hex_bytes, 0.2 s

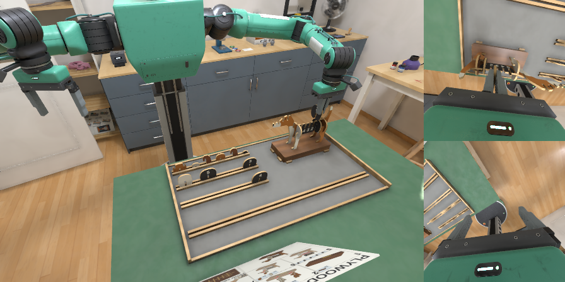R -426 296 504, 0 100 1, -100 0 7, 110. L 425 461 730, 0 100 0, -95 0 -30, 5. Base. Camera 687, -2 64 77, 100 3 0

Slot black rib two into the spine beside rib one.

8008008008008008000007C77A786E8167F97D9FFF800800800
